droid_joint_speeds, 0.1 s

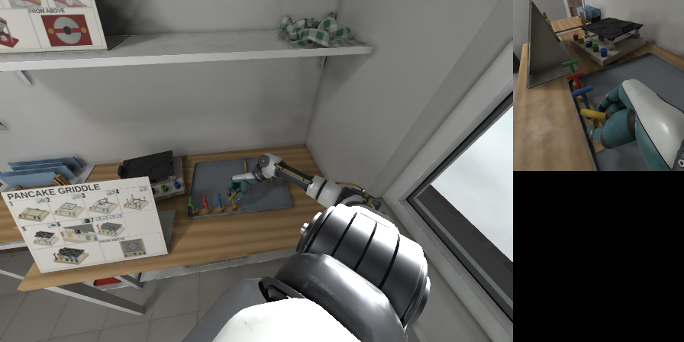R joints -4 51 93 96 -55 -6, 414 -340 924, -9 67 -74, 99 14 0, 7, tips 15 31 124, 16 63 125, 6 43 74, -10 40 66, -21 39 59. Torso joints 452. Base. Head -49 46. Camera 44 -67 1556, 46 -52 -72, -75 -66 0

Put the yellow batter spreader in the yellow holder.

[0.00, 0.00, 0.00, 0.00, 0.00, 0.00, 0.98, 0.001, 0.020, 0.000, 0.000, -0.016, 0.001, 0.000, 0.000, 0.000, 0.000, 0.000, 0.000, 0.000, 0.000, 0.000, 0.000, 0.000, 0.000, 0.00, 0.00, 0.00]
